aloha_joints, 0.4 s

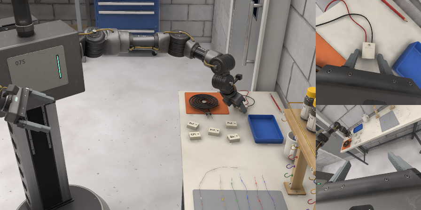R joints 85 48 -52 141 -59 -1 -41, 423 -82 300, 28 82 -50, 83 -47 -31, 110. L joints 67 74 -74 66 -72 -37 -16, 443 797 17, 4 57 -82, 100 -7 1, 54. Torso joints 708. Camera 1443 -380 952, -69 49 -52, 58 82 0
[1.167, 1.285, -1.287, 1.148, -1.263, -0.653, -0.281, 0.49, 1.480, 0.838, -0.903, 2.464, -1.035, -0.013, -0.719, 1.00, 0.708]

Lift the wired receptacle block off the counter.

[1.169, 1.284, -1.287, 1.145, -1.264, -0.653, -0.283, 0.26, 1.480, 0.838, -0.903, 2.463, -1.035, -0.013, -0.720, 1.00, 0.708]
